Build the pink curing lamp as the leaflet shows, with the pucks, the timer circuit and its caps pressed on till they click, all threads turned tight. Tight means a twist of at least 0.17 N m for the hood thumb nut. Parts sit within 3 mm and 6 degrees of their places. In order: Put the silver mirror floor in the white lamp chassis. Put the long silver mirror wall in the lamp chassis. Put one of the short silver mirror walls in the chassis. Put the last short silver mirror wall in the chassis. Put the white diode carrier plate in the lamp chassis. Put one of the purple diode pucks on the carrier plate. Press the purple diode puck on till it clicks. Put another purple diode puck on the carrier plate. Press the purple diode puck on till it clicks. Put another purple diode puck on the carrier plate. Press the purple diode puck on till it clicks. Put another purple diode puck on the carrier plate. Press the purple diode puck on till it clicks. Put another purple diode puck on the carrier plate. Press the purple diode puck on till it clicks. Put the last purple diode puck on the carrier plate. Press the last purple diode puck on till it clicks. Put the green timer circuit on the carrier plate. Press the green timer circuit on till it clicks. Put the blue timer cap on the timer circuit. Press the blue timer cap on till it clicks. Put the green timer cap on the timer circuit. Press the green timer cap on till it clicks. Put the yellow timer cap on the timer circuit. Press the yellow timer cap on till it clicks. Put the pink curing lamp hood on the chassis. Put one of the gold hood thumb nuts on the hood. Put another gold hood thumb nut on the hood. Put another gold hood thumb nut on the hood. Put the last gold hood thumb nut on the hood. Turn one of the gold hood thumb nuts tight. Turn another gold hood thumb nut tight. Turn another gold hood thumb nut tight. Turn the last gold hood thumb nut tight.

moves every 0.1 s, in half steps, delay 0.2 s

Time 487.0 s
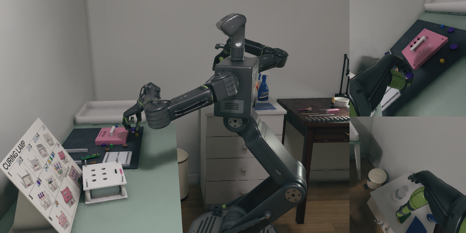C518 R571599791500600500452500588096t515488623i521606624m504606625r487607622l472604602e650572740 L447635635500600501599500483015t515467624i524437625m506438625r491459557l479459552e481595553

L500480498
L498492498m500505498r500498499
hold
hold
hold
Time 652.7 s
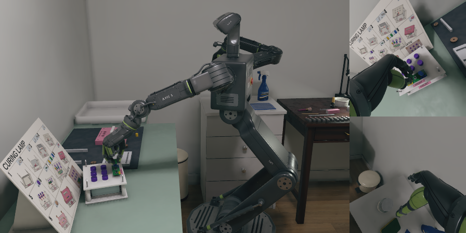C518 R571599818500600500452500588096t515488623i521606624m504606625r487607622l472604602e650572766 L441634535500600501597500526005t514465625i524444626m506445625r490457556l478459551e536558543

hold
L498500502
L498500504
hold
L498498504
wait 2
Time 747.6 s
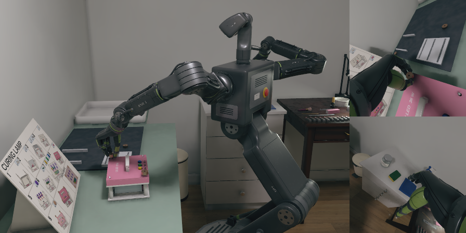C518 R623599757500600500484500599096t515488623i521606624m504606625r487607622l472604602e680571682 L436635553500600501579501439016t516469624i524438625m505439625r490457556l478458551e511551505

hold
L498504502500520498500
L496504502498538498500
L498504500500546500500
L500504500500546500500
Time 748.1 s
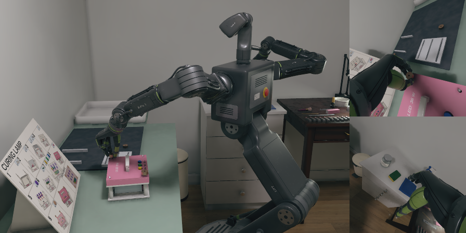C518 R623599757500600500484500599096t515488623i521606624m504606625r487607622l472604602e680571682 L435635553500600501570500428016t516469624i524437625m505439625r490457556l478458551e512557503

L500504500500546500500
L502502500498546500500t501483495
L504502502498546498500
L504502504500546498500
L502502504500546498500
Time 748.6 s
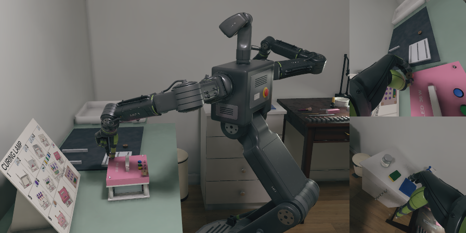C518 R623599757500600500484500599096t515488623i521606624m504606625r487607622l472604602e680571682 L435635553500600501534501406016t515468624i524437625m505438625r490457556l478458551e507566503

L500502504500546498500
L500502502500546500500
L500502502500542500500
L502502502498526498500
L502502502498510498500
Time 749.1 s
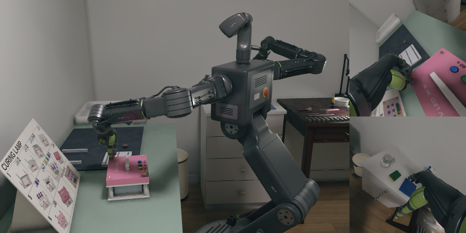C518 R623599757500600500484500599096t515488623i521606624m504606625r487607622l472604602e680571682 L435635553499600501493501400016t514469624i524438625m505439625r490457556l478458551e499571506

hold
hold
L502502502500524500500
L502502502500550500500
L500502502498576498500
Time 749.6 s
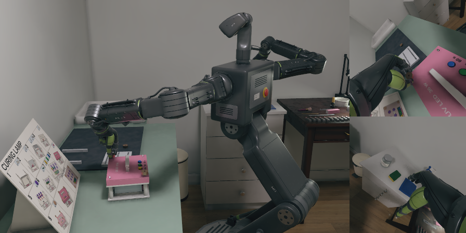C518 R623599756500600500484500599096t515488623i521606624m504606625r487607622l472604602e681571682 L435635553499600501482501402016t514469624i524438625m505438625r490457556l478458551e497572507

L502502502498596498500
L502502502498604498500
L502502502498604498500
L504502502498586498500t503483494m501504499
L504500500498562498500t502487496i499506498m501504499
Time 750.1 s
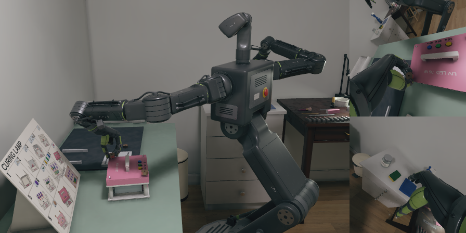C518 R623599757500600500484500599096t515488623i521606624m504606625r487607622l472604602e680571682 L435636553500600501414500449016t514469625i523439625m505438625r490457556l478458551e481579519

L504496498498534500500t501495499i500501500m500502499
Lt500501500i500498500m499500499
L502498498t500503500i500496500m499497499
Lt500504500i500494501m500495500
Lt501506499i500493500m501491500r500501502l500502504
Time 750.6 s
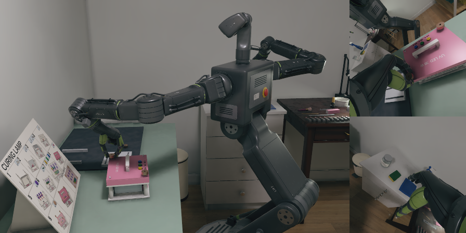C518 R623599757500600500484500599096t515488623i521606624m504606625r487607622l472604602e681571682 L435636553500600500403500475020t514472625i524437625m505437625r490457556l478458551e477581522

Li500495500m501494500r500502506l500501503
Lt501502500i500497500m501497501r500501504l501502506
L500496502l501500503
L500480502r500500502l500500503
Re498500500 L500466502l500500502e500486498
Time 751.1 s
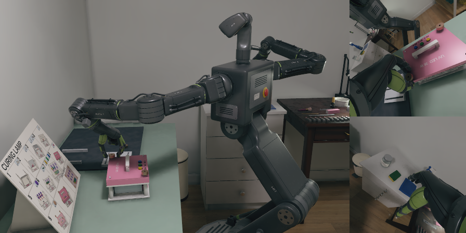C518 R623599757500600500484500599096t515488623i521606624m504606625r487607622l472604602e681571682 L436636553500600500403500475033t515477624i524430625m506429625r490459561l478460556e477581522

Re498500500 L500466502r500500502e500480500
L500474502r500500502
L500480502r500500502l501500501
L498482502r500500502
L498488502
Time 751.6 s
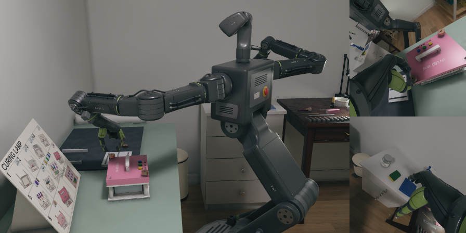C518 R623599757500600500484500599096t515488623i521606624m504606625r487607622l472604602e681571682 L436628553500600500403500475032t515477625i524430625m506430626r490459564l478460558e478577522

Lr500501501l500501501
Lr500501501
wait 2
L500498500
Lt500501500i500498500m500498500
L501500508500492500500
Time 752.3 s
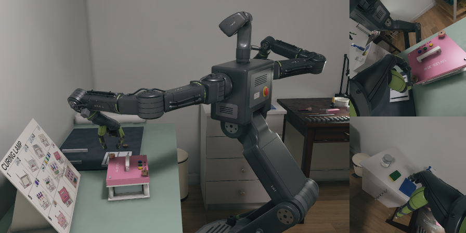C518 R623599757500600500484500599096t515488623i521606624m504606625r487607622l472604602e681571682 L435626553500600500403500475032t515477625i524430625m506430626r490460566l478461560e478576522

L500500520500480500500
L500500528500470500500
L499500534500464500500
L501500540500456500500
L500498548500448500500
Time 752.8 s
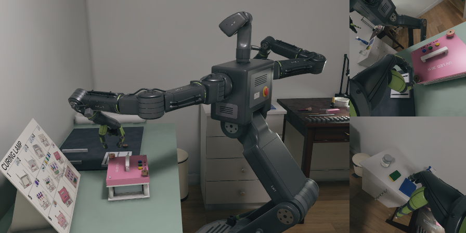C518 R623599757500600500484500599096t515488623i521606624m504606625r487607622l472604602e681571682 L436627557500600500409500459035t515478625i524428625m506428626r490460566l478461560e478576521

L499498554500442500500
L501498556502438500500
L501498558502436500500
L501500560502434500500
L501500560500434502500
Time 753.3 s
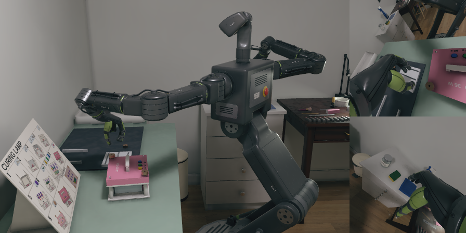C518 R623599757500600500484500599096t515488623i521606624m504606625r487607622l472604602e681571682 L436627571500600499442500419035t515478625i524428625m506428626r490460566l478461560e483577516

L499500558500434502500
L499498558502434500500
L499500560502436500500
L499500560500436502500
L501500560500434502500
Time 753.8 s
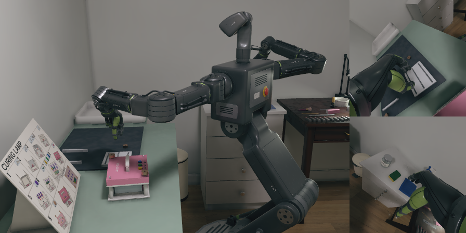C518 R623599757500600500484500599096t515488623i521606624m504606625r487607622l472604602e681571682 L437627587501600500501500400035t515478625i524428625m506428626r490460566l478461560e488576512

L501500560500434500500
L501500560500434500500
L499500558502434500500
L499500558502434500500
Re498500500 L497500560500434500500e443500555
